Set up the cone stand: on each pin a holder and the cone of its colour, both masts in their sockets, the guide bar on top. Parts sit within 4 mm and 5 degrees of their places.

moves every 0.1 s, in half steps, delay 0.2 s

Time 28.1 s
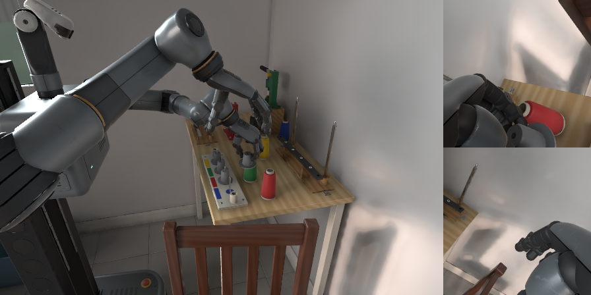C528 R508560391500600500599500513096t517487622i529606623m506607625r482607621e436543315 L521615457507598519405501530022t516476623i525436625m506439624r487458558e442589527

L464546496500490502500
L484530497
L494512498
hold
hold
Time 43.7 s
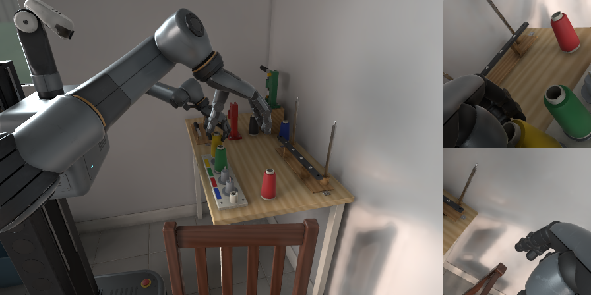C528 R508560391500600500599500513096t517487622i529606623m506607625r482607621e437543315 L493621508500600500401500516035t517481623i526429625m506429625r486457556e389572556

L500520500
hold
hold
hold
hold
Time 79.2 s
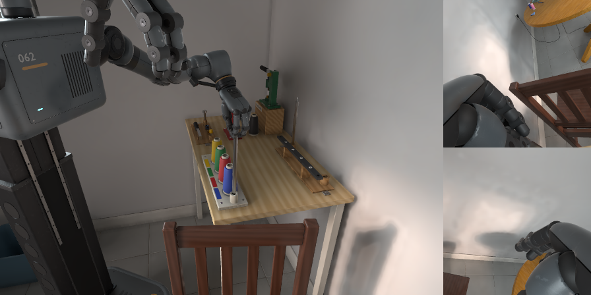C528 R474513331500600500593500464096t517487622i529606623m506607625r482607621e375495298 L508586441502600497442504582002t517463623i524447624m506441624r486457556e437559529

L500512500
hold
L500498500
hold
hold
hold
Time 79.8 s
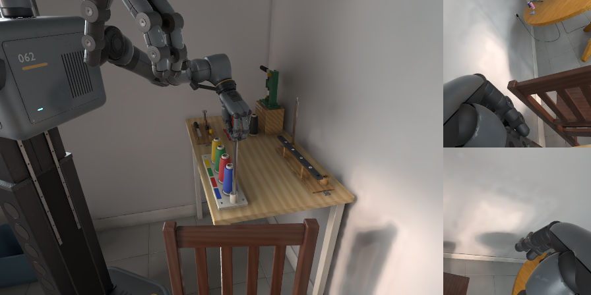C528 R474513331500600500593500464096t517487622i529606623m506607625r482607621e375495298 L509589441502600497442504582002t517463623i524447624m506441624r486457556e436560528

L496504498
L494508498
L494514498
L494520498
L496522500
L498522500
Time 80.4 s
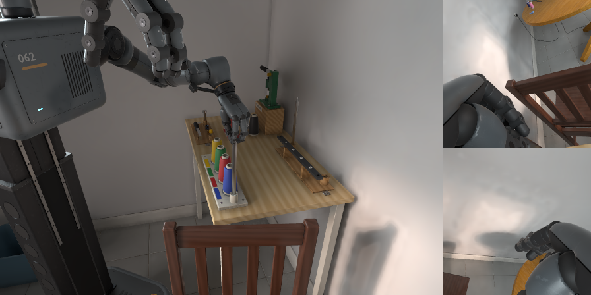C528 R474513331500600500593500464096t517487622i529606623m506607625r482607621e375495298 L508591441502600497442504582002t517463623i524447624m506441624r486457556e435561528

L500516500
L500510500t502482492i499507497m500513493
L500504500
hold
hold
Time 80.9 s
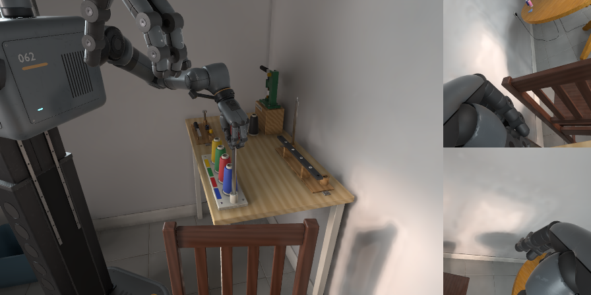C528 R474513331500600500593500464096t517487622i529606623m506607625r482607621e375495298 L507596441502600497442504582002t517463623i524447624m506442624r486457556e434562528

Lt501486495i500505498m500510495
L500498500t500495499i500502500m500503499
L500496500t500501500i500499500m500499500
L498488500t500501500i500499500
L498466500t500501500i500498500m500498500
L500444500t500502500i500497500m500498500
L506432506t500505500i501492500m500494500r500501502
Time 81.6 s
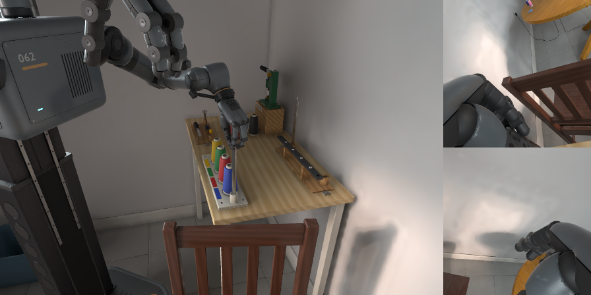C528 R474513331500600500593500464096t517487622i529606623m506607625r482607621e375495298 L507595441502600497442503582006t517465623i524446624m506440624r486457556e434562528

L513434517500496500500t500512500i501485500m500488500r500501505
L530446541500490500500t500512500i501485500r500501505
L549460564502484500500r500501505
L560474577502478502500r500501505
L564482583500472502500t500502501r500501504
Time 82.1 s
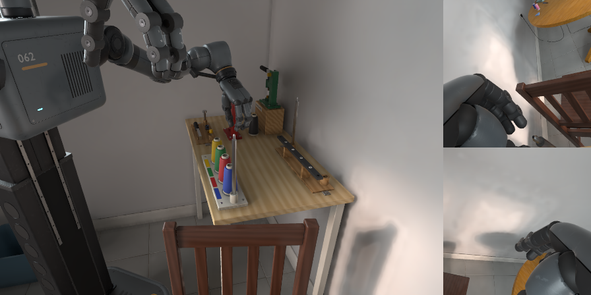C528 R474513331500600500593500464096t517487622i529606623m506607625r482607621e375495298 L511579445503600497440504580028t517475623i525432624m506429624r487458560e437557530

L566488585500470500500r500501504
L564492585502468500500
L564494583502466500500
L566496585500466500500i500499501
L564498585500464500500
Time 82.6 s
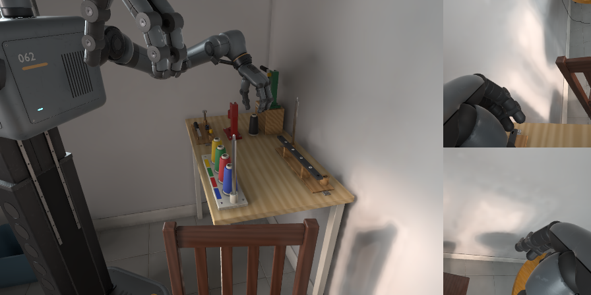C528 R474513331500600500593500464096t517487622i529606623m506607625r482607621e375495298 L527574468502600498421503562036t517479624i526428624m506427624r487460566e437553532

L564498583502464500500
L564498581502464500500
L564500581502464500500
L564502583502464500500
L564502583502464500500
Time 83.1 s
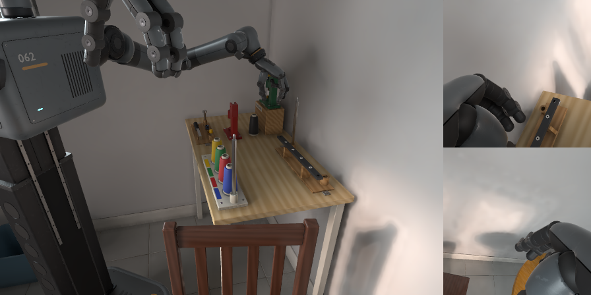C528 R474513331500600500593500464096t517487622i529606623m506607625r482607621e375495298 L545573491501600498405502532036t517479624i526427625m506427624r487460567e441551531

L564506583502466500500
L566506585502466500500
L566508585502468500500
L566512583502472500500
L564518581502474500500
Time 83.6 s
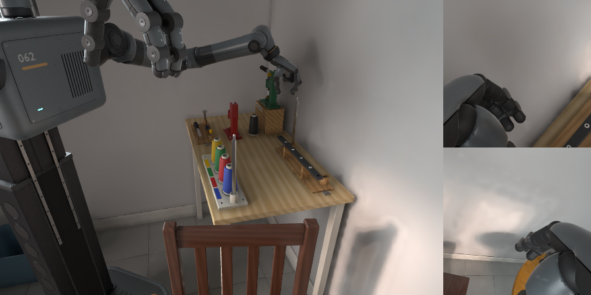C528 R474513331500600500593500464096t517487622i529606623m506607625r482607621e375495298 L562574514500600499400500500036t517479624i526427625m506427624r487460567e451548527

L560526573502478498500
L545532554504486498500
L528534533504492498500
L513522513
hold
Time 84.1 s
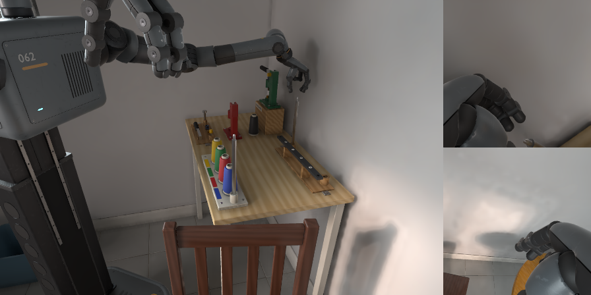C528 R475513331500600500593500464096t517487622i529606623m506607625r482607621e375495298 L577580534500600499402499478036t517479624i526427625m506427624r487460567e465543515

hold
L500500500500500500500
L500500500
L500504500t500496500i500504500m500502501
L502518500t500494500i499506500m500504501
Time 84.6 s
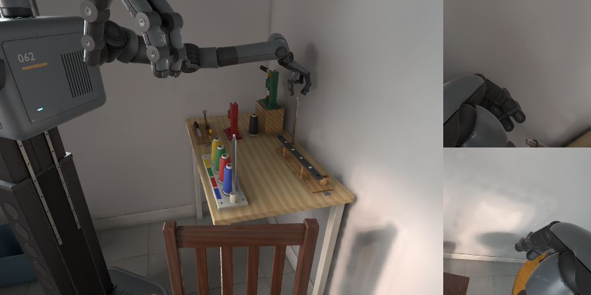C528 R474513331500600500593500464096t517487622i529606623m506607625r482607621e375495298 L579583536500600500403500477036t517479624i526427625m506427624r487460567e467543513

L502534498i499507499m500505500
L502546498t500495500i499507500m500506500
L500552500t500495500i499506500m500506500
L500544500i500505500m500505500
L500532500t500495500i499506500m500506500
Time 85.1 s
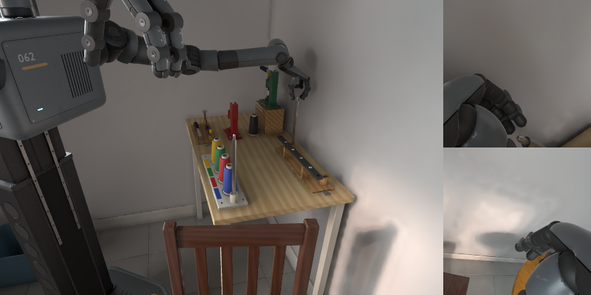C528 R474513331500600500593500464096t517487622i529606623m506607625r482607621e375495298 L579589536500600500403500477024t517474624i525434625m506432625r487460567e468545511

L500518500t500495500i499506500m500506500
L500504500t500495500i499506500m500506500
Lt500495500i499507500m500506500
Li499506500m500506500
Lt500494498i500503498m500503498
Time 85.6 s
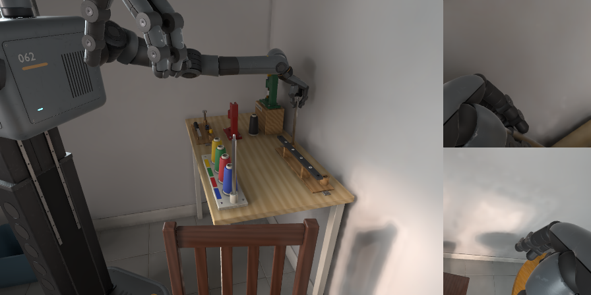C528 R474513331500600500593500464096t517487622i529606623m506607625r482607621e375495298 L579597536500600500403500477009t517467624i524442625m506441625r487460567e468547509

Lt501485494i500506496m500506496r500500497
Lt503476490i499509495m500509494
Lt503476490i499511495m500511494r500500497
Lt503478491r500500497
Lr500500497
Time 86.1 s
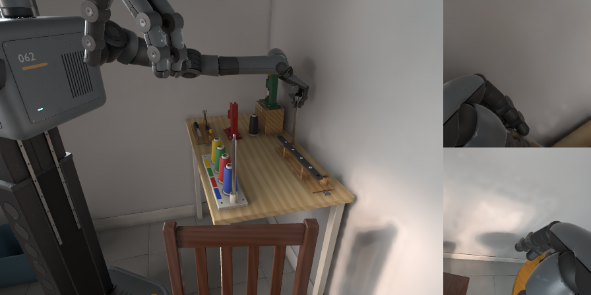C528 R474513331500600500593500464096t517487622i529606623m506607625r482607621e375495298 L579597536500600500403500477004t517465623i524445624m506443625r487460565e468547509

L498498500r500500497
Lr500500497
hold
Lr500499497
L500496500
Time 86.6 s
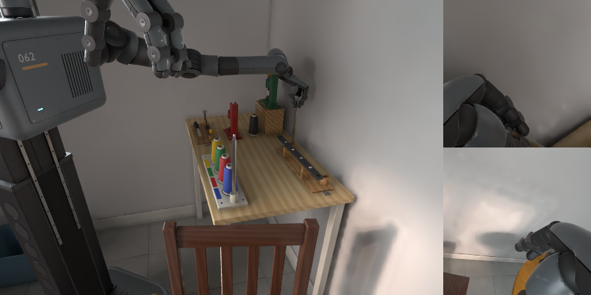C528 R474513331500600500593500464096t517487622i529606623m506607625r482607621e375495298 L579597536500600500403500477003t517463623i524446624m506443625r487460560e468547509

hold
L500484500r500499499
L498466500
L498450500
L496446498
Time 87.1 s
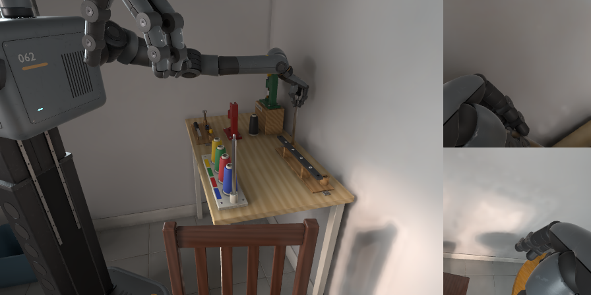C528 R474513331500600500593500464096t517487622i529606623m506607625r482607621e375495298 L579596536500600500403500477003t517463623i524446624m506443625r487458557e468547510

L486444497500502500500
L464444496500506500500e461494552
L438450493498512500500e434498571
L413460488498520500500
L397472485498526500500
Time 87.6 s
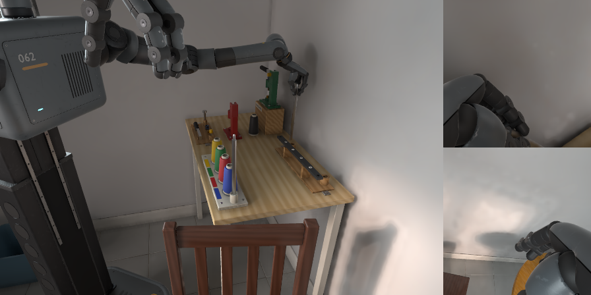C528 R475513331500600500593500464096t517487622i529606623m506607625r482607621e375495298 L576582535501600501402501479003t517463623i524446624m506442625r487458557e463545517

L391480484498530500500
L391486482498534500500
L391492484498536502500
L391496486498536502500
L391498486500536500500
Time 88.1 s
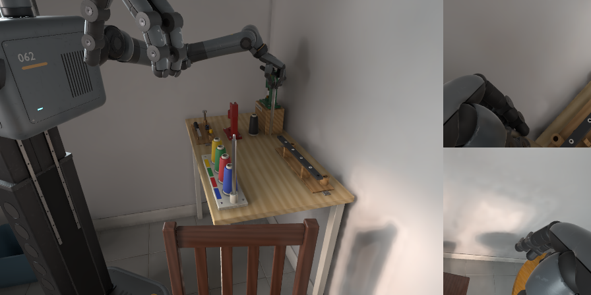C528 R474513331500600500593500464096t517487622i529606623m506607625r482607621e375495298 L550574531502600500400502503002t517463623i524446624m506442625r487458557e437546535

L389500486500536500500
L389502486498536500500
L391506486498536500500
L391510486498534502500
L395516487498530502500t503479492i499510496m500513493r500499499
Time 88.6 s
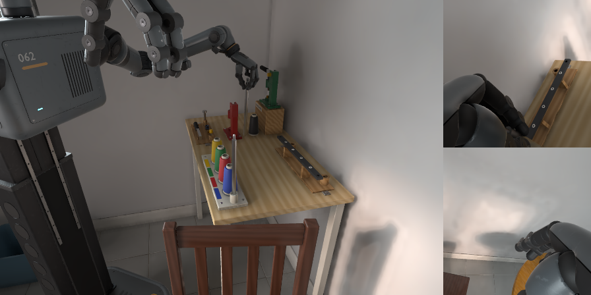C528 R474513331500600500593500464096t517487622i529606623m506607625r482607621e375495298 L521574526503600500407503535002t517463623i524446624m506442625r487458557e412553538

L403520487498526500500
L419524488498520500500
L439526491500514502500
L464528496500508502500
L482528499
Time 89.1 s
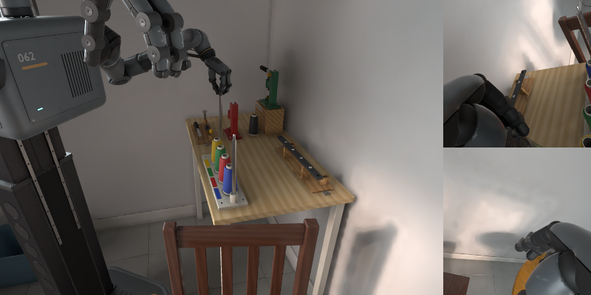C528 R474513331500600500593500464096t517487622i529606623m506607625r482607621e375495298 L494578522504600498419504558002t517463623i524446624m506443624r486457556e390559533

L492520498
L496508500
hold
hold
hold
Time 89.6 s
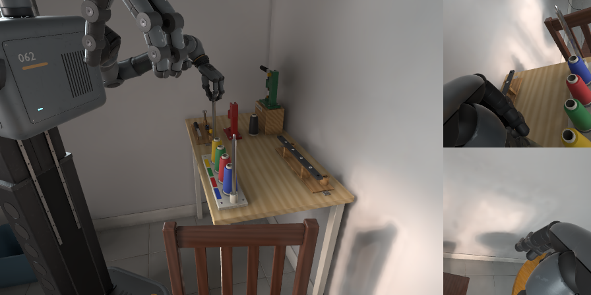C528 R474513331500600500593500464096t517487622i529606623m506607625r482607621e375495298 L489584522503600498421503561002t517463623i524446624m506443624r486457556e385561530

L500504502
L502508504
L502508504
L500508504
hold
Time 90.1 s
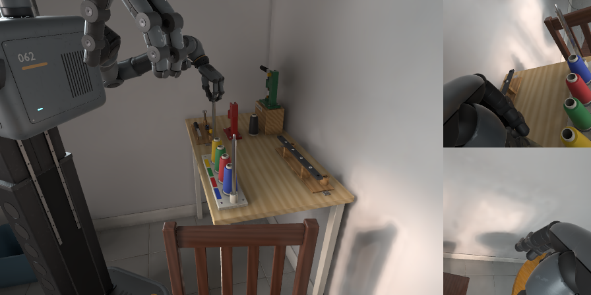C528 R474513331500600500593500464096t517487622i529606623m506607625r482607621e375495298 L489585522503600498421503561002t517463623i524446624m506443624r486457556e385561530

hold
hold
L502502500
L502506500
L502512500
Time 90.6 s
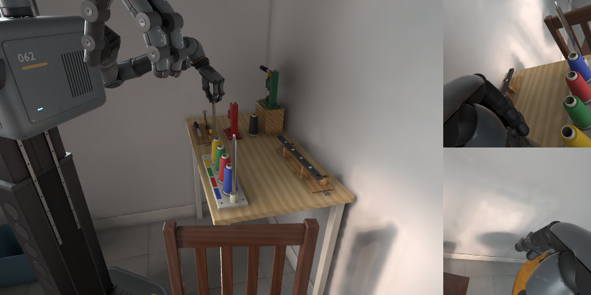C528 R474513331500600500593500464096t517487622i529606623m506607625r482607621e375495298 L489586523503600498421503561002t517463623i524446624m506443624r486457556e385561530

L500516500
hold
L500504500
L500500500
hold
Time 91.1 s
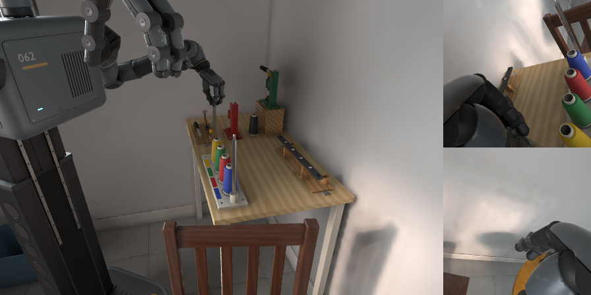C528 R474513331500600500593500464096t517487622i529606623m506607625r482607621e375495298 L489589523503600498421503561002t517463623i524446624m506443624r486457556e385562530

hold
L496504498
L494508498
L494514498
L496518498
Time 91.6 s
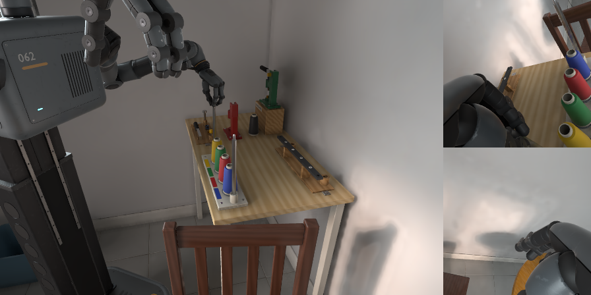C528 R474513331500600500593500464096t517487622i529606623m506607625r482607621e375495298 L489589523503600498421503561002t517463623i524446624m506443624r486457556e384562529

L498520500
L498522500
L500516500
L500510500
hold
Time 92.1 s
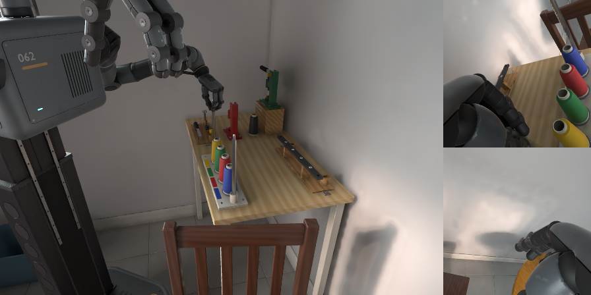C528 R474513331500600500593500464096t517487622i529606623m506607625r482607621e375495298 L488595522503600498421503561003t517463623i524446624m506443624r486457556e383563528

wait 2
L500500500t502482493i500506498m500512495
Lt501495499i501492503m500503498r500502504
Lt500519503i503472504m500484502r501506525
Lt498539501i504454500m500462502r500483556
Lt498539500i503465499m500456500r496441560
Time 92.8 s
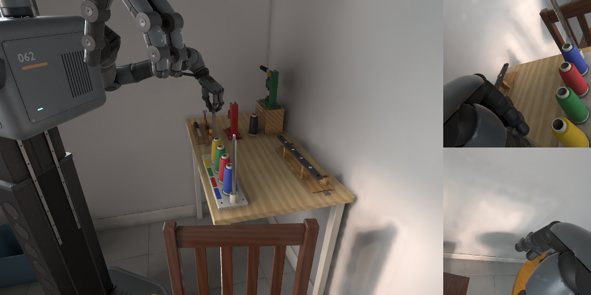C528 R474513331500600500593500464096t517487622i529606623m506607625r482607621e375495298 L488596522503600498421503561006t517464623i524442626m506442625r487458558e383563528

Lt501532497i503474495m500469499r495436541
Li501488496m500486498
Lt501511498i501492498m500492499r498483499
Lm500495499r499490498
hold
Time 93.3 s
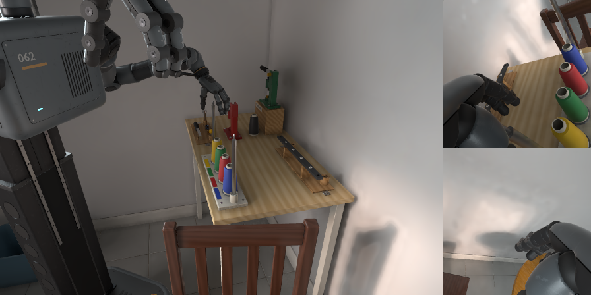C528 R474513331500600500593500464096t517487622i529606623m506607625r482607621e375495298 L488596522503600498421503561095t517509623i529396624m506397626r483401623e383563528

L498490500t500496501i499510501m500504499r500502499
L498464500t500490502i498516502m500510500r501511500
L502440500t500485502i499515501m500512500r501511500
L506426498i499512500m500512500r501511500
L520432493500496500500t500493500i499511500m500512500r501511500
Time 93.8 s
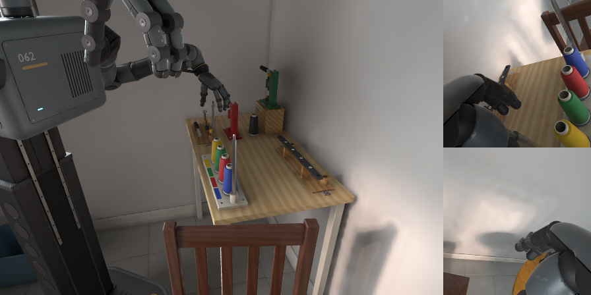C528 R474513331500600500593500464096t517487622i529606623m506607625r482607621e375495298 L488590522503600498421503561088t517507623i528406625m506400625r483402621e383563528

L547460488500490500500i499511500m500512500r501511500
L571490480500484502500t500498498i500505500m500512500r501511500
L589514475500478502500t500492499i500504500m500505500r500505500
L597530473500474500500t500489500m500505500r500505500
L597538471500472498500t500499500m500501500
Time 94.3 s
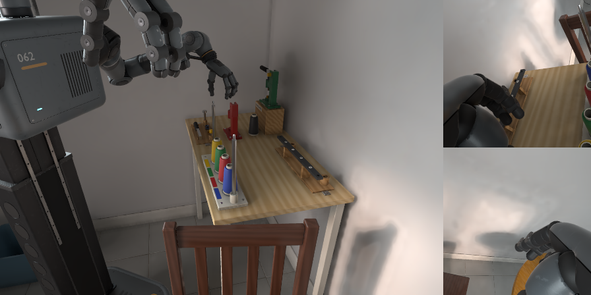C528 R474513331500600500593500464096t517487622i529606623m506607625r482607621e375495298 L500579519502600499416502554060t517496624i527420625m506418625r484418621e393559534

L593542471500470498500t500494500i500506499m500505499
L591546471500468500500t500498500i500501500m500502500
L593550471500468500500t500495500
L595552471502468498500t500496500i500501500m500501500
L591554471502468498500t500498500i500499500m500499500
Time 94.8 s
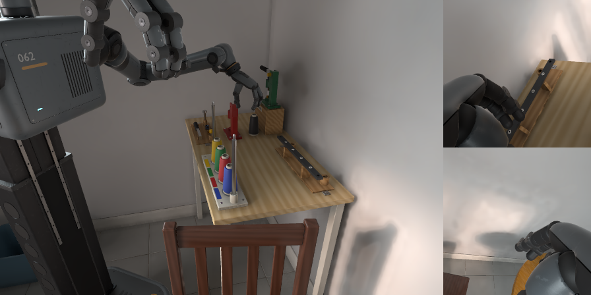C528 R474513331500600500593500464096t517487622i529606623m506607625r482607621e375495298 L526590512501600499404501528047t517487624i526424625m506422624r485421621e413561534

L591556471500468500500m500499500
L589558471500470500500m500499500
L589560471502472498500
L585562474502474498500
L583566474500476500500
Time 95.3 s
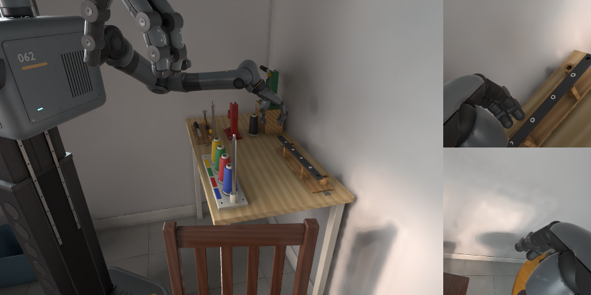C528 R474513331500600500593500464096t517487622i529606623m506607625r482607621e375495298 L550605505500600499400500499046t517485624i526423625m506422624r485421621e436566524

L579570474500480498500
L571576474502484498500
L557576479502488500500
L537566486502492498500
L518548493
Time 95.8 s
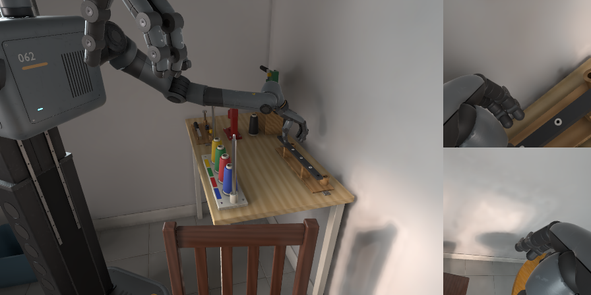C528 R474513331500600500593500464096t517487622i529606623m506607625r482607621e375495298 L572624500500600500402499480046t517485624i526423625m506422624r485421621e456569504

L504524496
L498506498500500500500
hold
hold
hold
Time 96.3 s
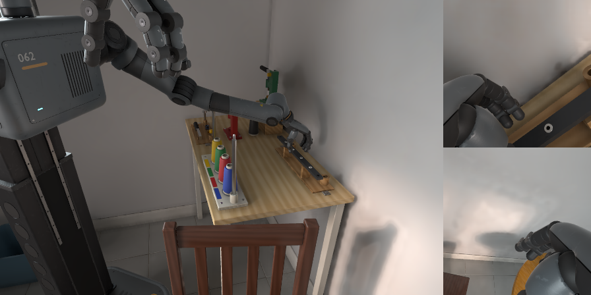C528 R474513331500600500593500464096t517487622i529606623m506607625r482607621e375495298 L575632499500600500403500477046t517485624i526423625m506422624r485421621e462569495

hold
L502502498
hold
L500502500
hold
hold
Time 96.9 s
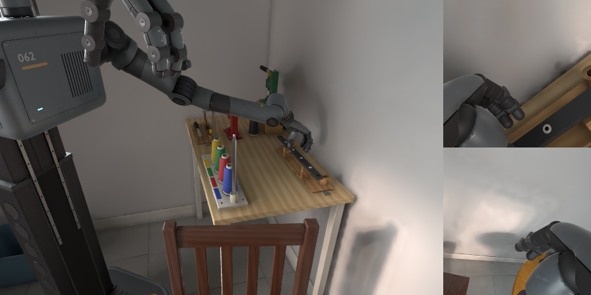C528 R474513331500600500593500464096t517487622i529606623m506607625r482607621e375495298 L575632498500600500403500477046t517485624i526423625m506422624r485421621e463568495

L500514500t500498500i500502500m500501500r500502500
L502526500t500495500i500505500m500505500r500505500
L502528500r500505500
L500522500t500495500i500505500m500505500r500506500
L500514500t500496500i500505500m500505500r501506500
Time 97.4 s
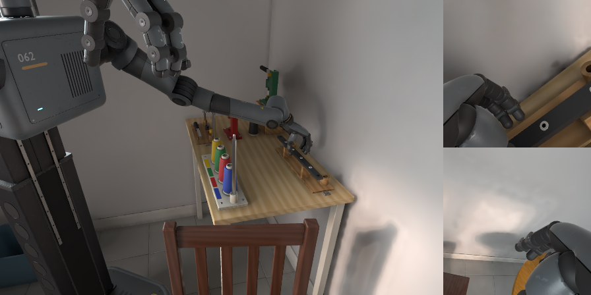C528 R474513331500600500593500464096t517487622i529606623m506607625r482607621e375495298 L575634498500600500403500477045t517484624i526423625m506422624r485422621e464568493

L500504500t499496500i500505500m500505500r501506500
Lt499496500i499505500m500505500r501506500
Lt500495500i499505500m500505500r501506500
Lt500495500i499505500m500505500r501506500
Lt500495500i499506500m500505500r501506500
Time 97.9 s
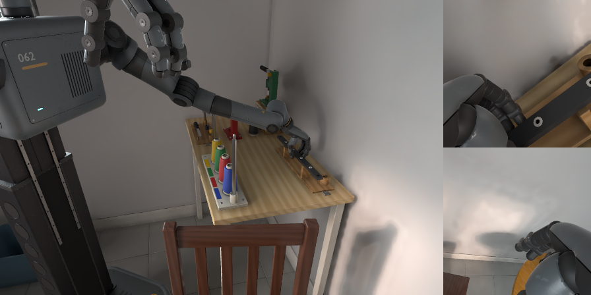C528 R474513331500600500593500464096t517487622i529606623m506607625r482607621e375495298 L576638498500600500403500477029t517477624i525432625m506431624r486432621e465568491

Lt500500499i499506500m500505500r500502499
Lt500500499i500500499m500505500
Lm500502500
Lt501486497i499506498m500501499r500501500
Lt502476494i499513497m500503498r500502500
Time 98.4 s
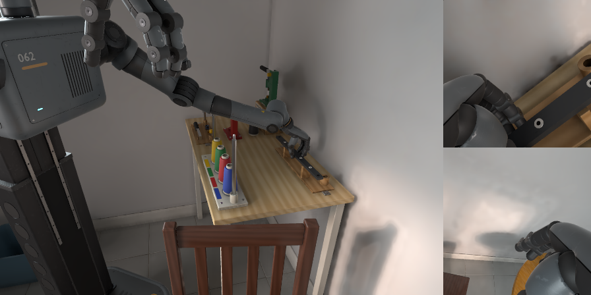C528 R474513331500600500593500464096t517487622i529606623m506607625r482607621e375495298 L576638498500600500403500477022t517475624i525438625m506437625r486438621e465568491

L500498500t503471491i499517495m500506497r500503499
L498486500m500507497r500504499
L496464498r500505498
L486442493r500504499
L471424485e461510556
